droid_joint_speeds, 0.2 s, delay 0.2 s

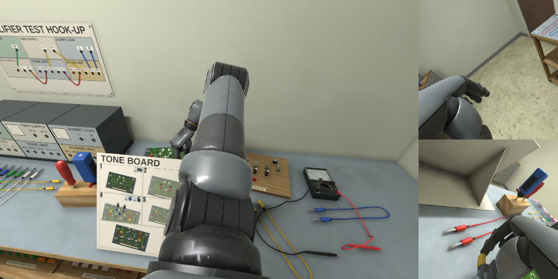R joints 21 113 -99 70 19 70 42, 250 -679 75, 0 3 -100, 74 68 2, 4, tips 17 32 123, 25 60 125, 6 45 63, -14 43 56. L joints 55 74 -22 121 72 -96 51, 556 242 384, 0 0 -100, -100 0 0, 96, tips 17 13 122, 29 -106 123, 6 -107 125, -18 -107 121. Torso joints 686. Base. Head -83 35. Camera 61 -87 607, 10 -81 -58, -99 -12 0

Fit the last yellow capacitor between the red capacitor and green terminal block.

[0.11, -0.09, 0.17, -0.02, 0.10, -0.54, 0.66, 1.00, 0.000, 0.000, 0.000, 0.000, 0.000, 0.000, 0.000, 0.000, 0.000, 0.000, 0.000, 0.000, 0.00, 0.00, 0.00, 0.00, 0.00, 0.00, 0.00, 0.00, 0.000, 0.000, 0.000, 0.000, 0.000, 0.000, 0.000, 0.000, 0.000, 0.000, 0.000, 0.000, 0.000, 0.000, 0.000, 0.00, 0.00, 0.00]
